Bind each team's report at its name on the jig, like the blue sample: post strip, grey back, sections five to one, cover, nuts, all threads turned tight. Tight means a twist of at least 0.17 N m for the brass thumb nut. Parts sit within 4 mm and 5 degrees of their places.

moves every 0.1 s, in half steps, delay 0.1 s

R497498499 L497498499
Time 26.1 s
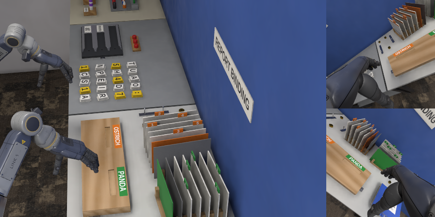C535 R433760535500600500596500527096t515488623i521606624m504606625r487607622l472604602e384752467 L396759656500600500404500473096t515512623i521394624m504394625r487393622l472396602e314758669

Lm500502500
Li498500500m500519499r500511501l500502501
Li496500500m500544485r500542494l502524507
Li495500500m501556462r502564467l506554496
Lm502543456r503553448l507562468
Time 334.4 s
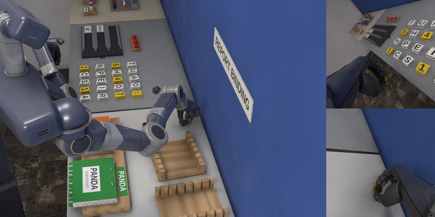C535 R523816669500600500559500580020t515528624i524563625m507562625r490540566l479539560e489761571 L378785734500600499480499402015t513468624i525439625m505437625r490457556l478458551e401779658

Rt504533487i498484495m499488494r500500497
Rt503530489l501500497
Rr500500497l501501497 Lt507468485i495516493m500518491
Ri497484494m500487494r500500497
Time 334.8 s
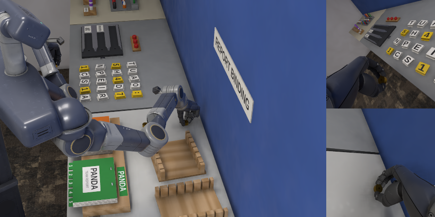C535 R523816669500600500559500580016t515531624i524562625m506562625r490540563l479539558e489761571 L378785734500600499480499402014t511467624i525440625m505436626r490457556l478458551e401779658

R499498498l500500498
R498494496r500500497l500500498
R498490496 Lt508467485m499517492
R499484498t505529488i496485495r500501497l500501498
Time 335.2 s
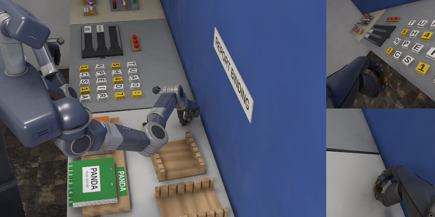C535 R523815669500600500559500580016t514531624i525561625m507562625r490540560l479539555e490761570 L378785734500600499480499402015t512468624i523439625m506437625r490457556l478458551e401779658

R501474497
R500466496
R498460496i497484494r500501498l500501498
R499456498e512476501
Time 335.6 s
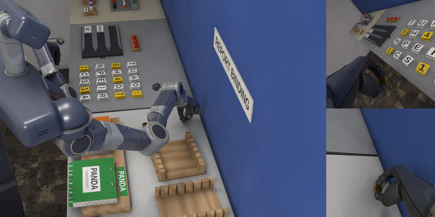C535 R523811669500600500559500580016t514531624i524562626m507562625r490541558l479540553e490760570 L378785734500600499480499402015t514468624i523438625m506437625r490457556l478458551e401779658

R499452498
R491450491499500498500t505528489r499501499l500501499
R472452480500500496500
R456456464502500495500
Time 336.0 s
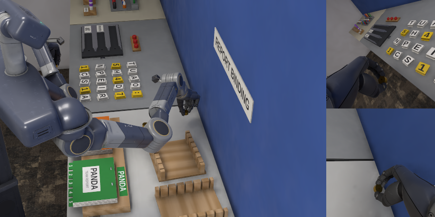C535 R522801669501600500559500580016t514531624i524562626m507562625r490542556l478541551e493756569 L378785734500600499480499402015t514468624i523438625m506437625r490457556l478458551e401779658

R439466447t505530487i497483493m498486493r500501500
R441474447499500503500t505532486i497482493m498485493
R455478457498500505500
R472484474498500505500e506498486
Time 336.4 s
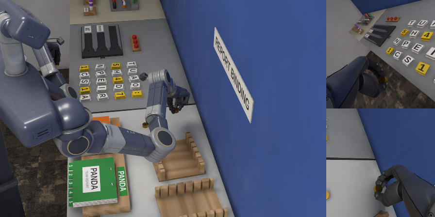C535 R511793660503600501560498580015t515531624i525561625m505561625r490543556l478542551e496760560 L378785734500600499480499402015t514468624i523438625m506437625r490457556l478458551e401779658

R488492488
R497498495499498503500
hold
hold
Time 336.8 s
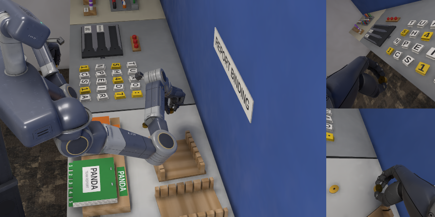C535 R507791656500600500559500581015t515531624i525561625m505561624r490543556l478542551e497759558 L378785734500600499480499402015t514468624i523438625m506437625r490457556l478458551e401779658

R499494498 L498494496
R499486498e500486504 L498486496e500490500
R499474498e499474503 L499474498e499476498
R498462496e499462503 L499462498e501464497
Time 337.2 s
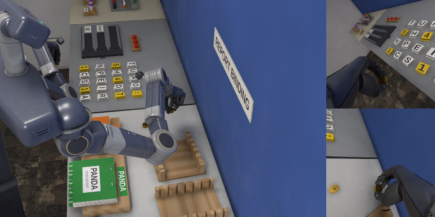C535 R507790656500600500559500581015t515531624i525561625m505561624r490543556l478542551e497758558 L378784734500600499480499402015t514468624i523438625m506437625r490457556l478458551e401778658

R498454496i496482492e499456503 L498452496e503456501
R500444496e500452504 L500442496e503452505
R501448497e500454504 L500448496e502454504
R499456498e499458503 L499456498e502458499
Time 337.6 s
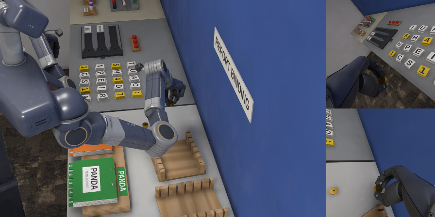C535 R507780656500600500559500581015t514531624i525561625m505561624r490543556l478542551e497749558 L378774734500600499480499402015t514468624i523438625m506437625r490457556l478458551e401769659

R498458496e499458503 L499456498e500458500
R498456496e499456503 L499454498e500458500
R498458496e499456503 L498456496e502458499
R499458498e499458503 L498458496e501460497
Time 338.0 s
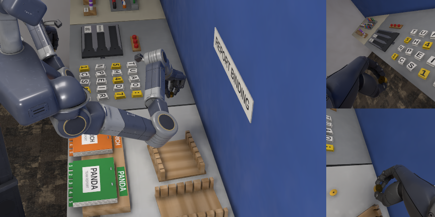C535 R507770656500600500559500581015t514531624i525561625m505561624r490543556l478542551e497740559 L378764734500600499480499402015t514468624i523438625m506437625r490457556l478458551e401759659

R501456497e499458503 L500456496e502460499
R500458496e499458503 L499458498e502460499
R498458496e499458503 L499458498e502458499
R498458496e499458503 L498456496e502458499
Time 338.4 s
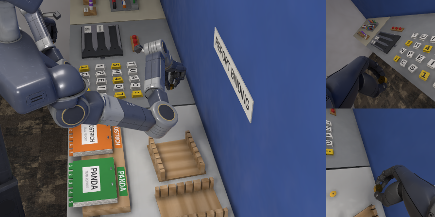C535 R507761656500600500559500581015t514531624i525561625m505561624r490543556l478542551e497731559 L378755734500600499480499402015t514468624i523438625m506437625r490457556l478458551e401750659

R498460496e499458503 L500458496t504467486e501460497
R500466496e498460501 L500466496e499464494
R501478497i495481493e498472501 L501478497e501474493
L499490498
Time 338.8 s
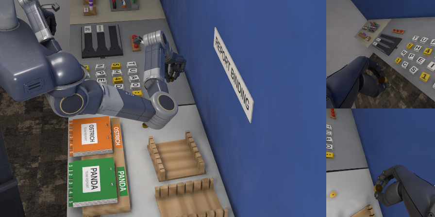C535 R507753656500600500559500581015t514531624i525561625m505561624r490543556l478542551e497722558 L378746734500600499480499402016t514468624i523438625m506437625r490457556l478458551e401741659

hold
hold
hold
hold
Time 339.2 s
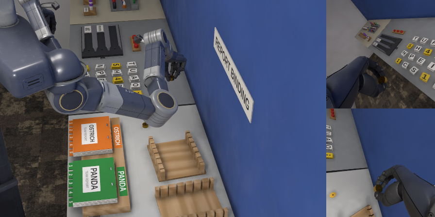C535 R507752657500600500559500581015t514531624i524562626m505561624r490543556l478542551e497721558 L378746734500600499480499402016t514468624i523438625m506437625r490457556l478458551e401740658

B499501499
B495506492
B488514480
R494496496 B481524466
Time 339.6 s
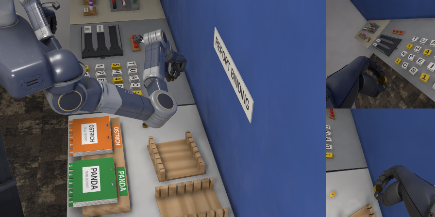C535 R508752655500600500560500580015t514531624i524562626m505561624r490543556l478542551e496720558 L379745735500600499478499402016t514468624i523438625m506437625r490457556l478458551e400740659

B474533454
L488500499 B468540445
B464545438
B462549433
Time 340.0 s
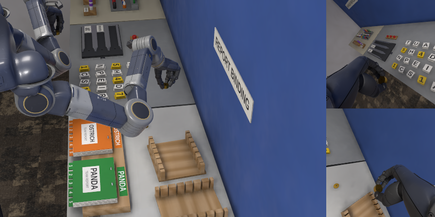C535 R500752640500600500571500570015t514531624i524562626m505561624r490543556l478542551e478721547 L385745738500600499464500407016t514468624i523438625m506437625r490457556l478458551e396740660

B461551430
B462550431
B464547435
B467542442
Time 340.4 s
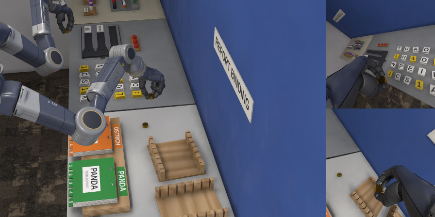C535 R487752623500600500584500554015t514531624i524562626m505561624r490543556l478542551e446721536 L395745743500600499445499416016t514468624i523438625m506437625r490457556l478458551e390740663

Rt505532486i496480491m501487494 B472536450
Lt505467485i498517494m500517491 B478528460
B484519472
B492509486
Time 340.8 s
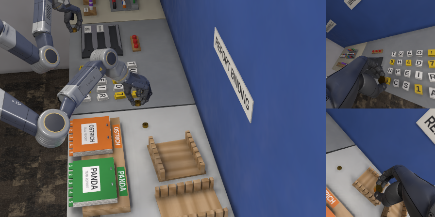C535 R477752613500600500591500541016t514531624i522562625m506561625r490543556l478542551e421721532 L403746745500600499434499425016t514468624i523438625m507437625r490457556l478458551e386740666

hold
hold
hold
hold
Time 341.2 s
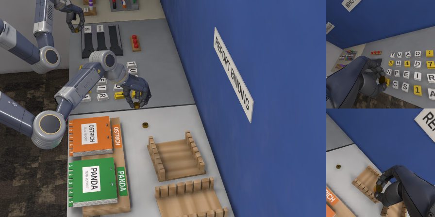C535 R477752611500600500592500540016t514531624i522562625m506561625r490543556l478542551e418721532 L405746744500600499433499426016t514468624i524439625m508437625r490457556l478458551e386740667

hold
R497500484499490498500 L501508479500494500500
R504510462496478497500 L516518455500488500500
R510522437496466495500 L531528427501482502500
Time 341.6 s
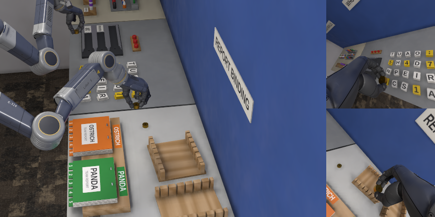C535 R477753609501600499590500545016t514531624i522562625m506561625r490543556l478542551e417721531 L405747741500600499435499424016t514468624i524439625m508437625r490457556l478458551e385741665

R510530424496456495500 L539536407501476502500
R507536423494448496500 L541544398501472502500
R501542428494444496500e475510450 L540546398500470500500
R493546435494444496500 L539546401500470500500t506467485
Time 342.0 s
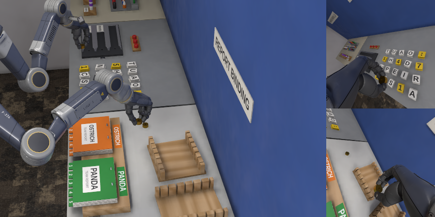C535 R479760594504600496569500572016t514531624i522562625m506561625r490543556l478542551e412725519 L414756721499600500450499413016t514468624i524439625m508437625r490457556l478458551e377751647

R488548439492444497500 L539546401500470500500
R482548444493444499500t504532486i498480492 L540546400500470500500
R476548447494442501500 L542544399498470501500
R469548450495442503500 L542542395498472501500
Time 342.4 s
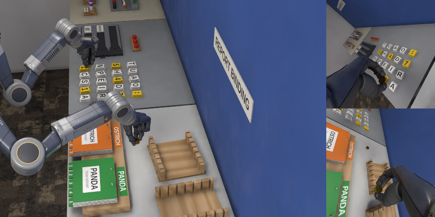C535 R476771581508599494533503594016t514531624i523562625m506562625r490543556l478542551e407728511 L423766700499600500471500404016t515468624i524438625m508437625r490457556l478458551e364757635

R464546453495442504500 L540540396499472498500e491494464
R458544458495442504500 L538540395499470498500
R454542465495442504500 L535538394500470500500
R454542469498442505500 L533536395500470500500
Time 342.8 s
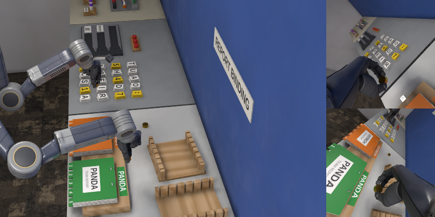C535 R468781571508600494490507599015t513531624i524561625m507562625r490543556l478542551e404729510 L432775676499600500492500400016t515468624i524438625m508437625r490457556l478458551e361756628

R456538473499444507500e512494510 L533534395499470498500
R459534480499448507500e515490513 L533534395497470499500
R468530484501454506500 L532536393497470499500
R475528490503460505500 L531536394499468498500
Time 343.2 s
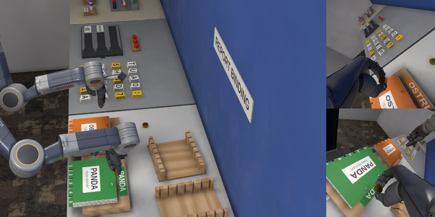C535 R459790565505600496451506587015t513531624i524561625m507562625r490543556l478542551e406729511 L439783653499600500515500401016t515468624i524438625m508437625r490457556l478458551e366751619

R481524494503466505500 L527538400499466498500
R488520497502472504500 L519538415499468498500
R492516497502476504500 L513538436499472498500t506466485m497518491
R493512499502480504500 L508534461499476498500
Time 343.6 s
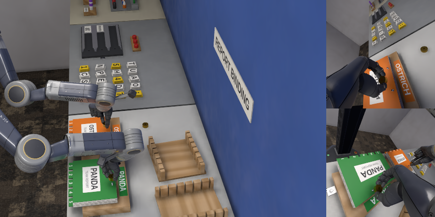C535 R456795564502600499431502573015t513531624i524561625m507562625r490543556l478542551e408729516 L445792632500600501538501407016t515468624i524438625m508437625r490457556l478458551e376742612

R495508503501486502500 L502528481497482499500
R495504503500492500500 L497516495
R496500502t506532486 Lt503467485m501515492
hold
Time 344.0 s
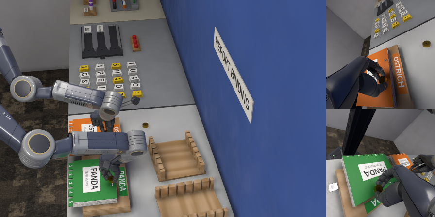C535 R456797564500600500425500566015t513531624i524561625m507562625r490543556l478542551e411728520 L446797628500600500548500412015t518468624i523438625m504439624r490457556l478458551e381737611

hold
Lt501467485
hold
R497498504 L498500505
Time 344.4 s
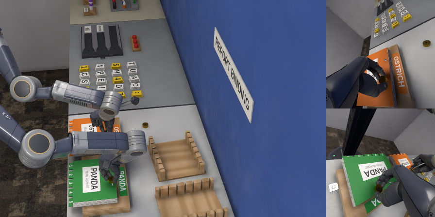C535 R456797564500600500425500566015t514531624i524561625m507562625r490543556l478542551e411728520 L446797628500600500547500412015t517468624i523438625m504439624r490457556l478458551e381737611

R498498505
L496498506
Lt501467485
hold
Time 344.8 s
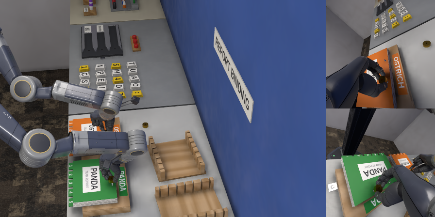C535 R456797564500600500425500566015t514531624i524561625m507562625r490543556l478542551e411728521 L446797629500600500547500412015t517468624i523438625m504439625r490457556l478458551e381737612

hold
R498502501501500502500t507532486 L499502498502498499500
R500504500502500504500 L499506498504498498500t501467485
R500504500 L499506498504500498500
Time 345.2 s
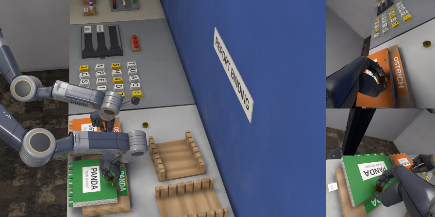C535 R456798564499600501425499566016t514531624i524562625m507562625r490543556l478542551e411728521 L446798628500600501548500412015t516468624i524438625m504438625r490457556l478458551e381737612

R499504498501500502500 L500506500
R497504499 L498506501
R496504502 L496506502
R496506502 L496506502
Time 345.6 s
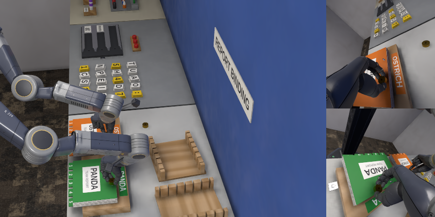C535 R457799564498600502425497566016t515531624i524562625m507562625r490543556l478542551e412727523 L447800628501600502548501412015t514468624i524438625m504438625r490457556l478458551e382736612

R496506502 L496506502
R496506502 L496504502
R496504502 L496504502
hold
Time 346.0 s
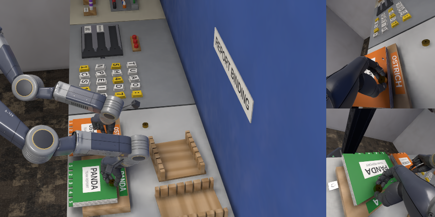C535 R457801564498600501425498566016t515531624i524562625m507562625r490543556l478542551e412727524 L447801628501600502548501412015t514468624i524438625m504438625r490457556l478458551e383736612

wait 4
R496498500
hold
hold
R496496500500508500500 L496498502500508500500
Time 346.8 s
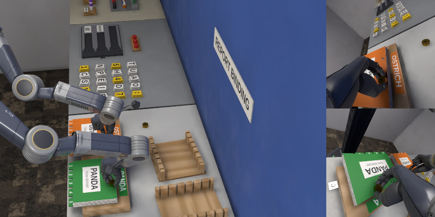C535 R457801564498600502425498566016t515531624i524562625m507562625r490543556l478542551e412728525 L447801628501600502548501412015t514468624i524438625m504438625r490457556l478458551e383736612

R496496502500520500500 L496498502500522500500
R496496502500552500500e465522450 L494498501500552500500e446538490
R496494502499582498500 L494496501500582500500t502468486i497518492
R494494501499596498500 L494496501502596499500
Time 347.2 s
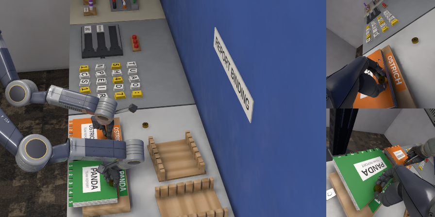C535 R457801564498600502447498584016t515531624i524562625m507562625r490543556l478542551e408730518 L447801628501600501521501402015t514468624i524438625m504438625r490457556l478458551e376741611

R496494500500600500500e406554444 L495498503502600499500
R496496502500600500500 L497498504500600500500
R496496502500600500500 L497498504500600500500
R496496502499600498500 L497498504500600500500
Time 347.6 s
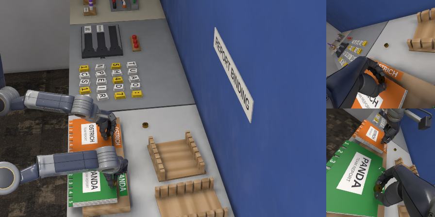C535 R456801564500600502518498598016t514531624i524562625m507562625r490543556l478542551e388742506 L446801628501600501449501414015t514468624i523438625m504438625r490457556l478458551e356755619

R496496502499598498500 L497498504499598498500
R498496501502596499500 L498498505499596498500
R498496501502596499500 L498496505499596498500
R498496501499594498500 L500496504499594498500e493506541
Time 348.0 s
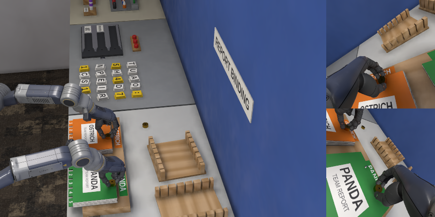C535 R456801564502600502579498561016t515531624i524562625m507562625r490543556l478542551e368754511 L446801628501600500404501470015t514468624i523438625m504438625r490457556l478458551e344762634

R498498501497592499500 L502496504499590498500e511502537
R496498502498590501500 L502496504499590498500e527498529
R496498502498590501500 L502496504499590498500e544496523
R498498501498592501500 L502496504499592498500
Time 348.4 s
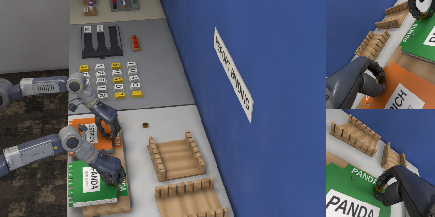C535 R456801564502600500600498496016t515531624i524562625m507562625r490543556l478542551e359761526 L446801628501600499407501538015t513468624i523438625m504438625r490457556l478458551e345762641

R499498503498596501500 L500496504500596500500
R497498504497598499500e602474517 L500496504500598500500
R497496504497600499500 L500496504498600501500
R496496502498600501500 L500496504498600501500
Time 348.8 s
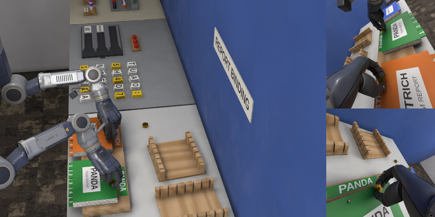C535 R456801564503600498573497431016t515531624i524562625m507562625r490543556l478542551e374758529 L446801628500600500456500590015t513468624i523439625m504438625r490457556l478458551e360759644

R495496504500600500500 L500498504498600501500
R496496502501600502500 L501498502500600500500
R498498501499600503500 L500498500500598500500
R498498501499578503500 L500498500501576502500
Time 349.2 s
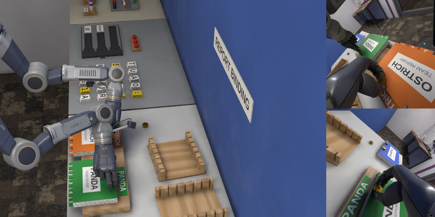C535 R456801564501600498506498400016t515531624i524561625m507562625r490543556l478542551e391751542 L446802629500600499529500596015t513468624i523439625m504438624r490457556l478458551e380748649

R498496501500536500500 L500498500501538502500
hold
R496498500500500500500
R497498499
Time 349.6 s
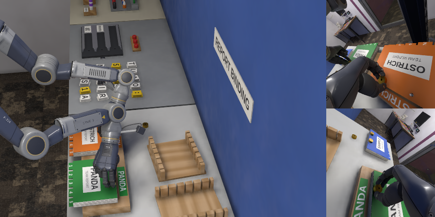C535 R456801564500600497480497402016t515531624i524562625m507562625r490543556l478542551e397746549 L447802629499600500553500585015t513468624i523439625m504438624r490457556l478458551e390740649

hold
Rt502517495i498490497m499493497 L497498499500498500500t501483494i499509497m501508497
R497498499500496500500t500501500i500500501m500499500 L497498499500496500500t500501500i500501500m500501500
R497498499500490500500t500499500i500502500m500502500 L498498501500492500500t500501500i500498500m500499500
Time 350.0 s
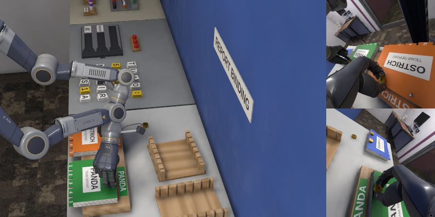C535 R456801564500600497481497402016t515531624i524562626m506562625r490543556l478542551e397746549 L447801629499600500552501586016t513469624i524439625m505438625r490457556l478458551e390740649

R497498499500484500500t500498500i500502500m501503500e497504486 L498498501500484500500t500502500i499497500m499497500
R497498499500460500500t500497499i500503499m500504499 L496498502500458500500t500503500i499496500m500496500
R496496500502424499500t500495500i500505500m500506500r500499502l500499501 L496496502500424500500t500506500i500495500m500495500r500501502l500501501
R494494501503400501500t500495500i500505500r500497503l501497503 L496494500499400498500t501505500i500494500m501495500r500503503l501502505
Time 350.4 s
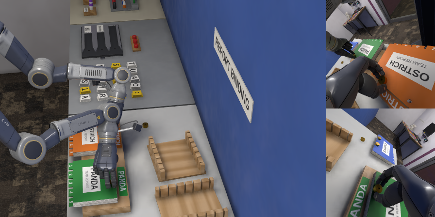C535 R456801564500600497505497400023t515527624i524565626m507566625r490543556l478542551e395748545 L447801629499600500530501595023t513472624i523434625m504434625r490457556l478458551e385744649

R494494501503394501500t500498501i500503500m500502501r500498506l500499504e427534433 L495494498501392497500t501503500m501498500r500502506l500501503
R497494499503392501500r500499504l501498505 L495494498502392499500i500499500m501500500r500501504l501502506
R499496498501392502500t500501500r500500503l501499506 L499494498502392499500t501499500i500501500m501501500r500500503
R501498497501394502500r500500502l501499504e414522466 L501496497500394500500r500500502
